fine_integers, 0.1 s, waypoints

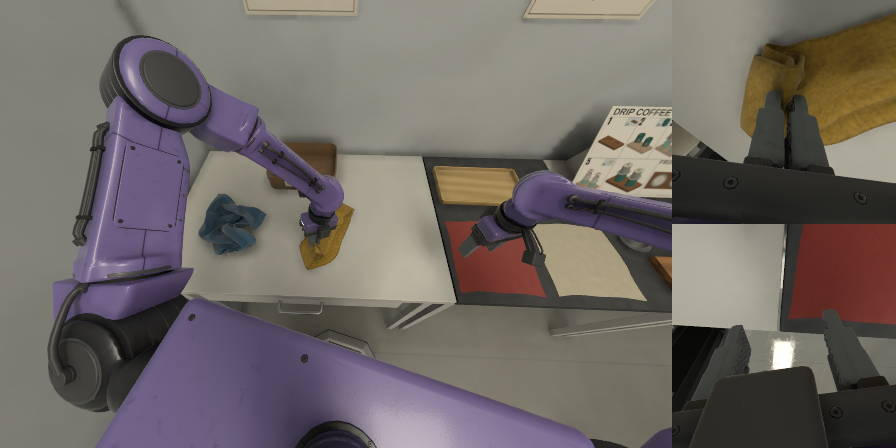R 460 -251 960, 0 0 -100, 50 -87 0, 64. L 407 180 857, -16 18 -97, 65 -72 -24, 8. Base. Head 17 58. Camera 116 19 1474, 51 16 -85, 29 -96 0
46015,-25149,95952,-30325,-8139,68,6444,40652,18038,85687,-27193,-10442,1193,838,0,0,0,2963,10128

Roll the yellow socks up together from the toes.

46029,-25066,95946,-30408,-8039,10,6444,37095,21948,86106,-30337,-9224,-169,623,4,-1,-1,2945,10128
